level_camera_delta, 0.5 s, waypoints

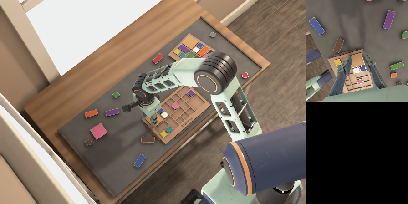R -112 1489 637, -1 100 0, -64 -1 77, 42. Base. Camera 1547, -6 90 43, 100 7 0

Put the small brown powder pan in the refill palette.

R327495440500524499490 B500500500
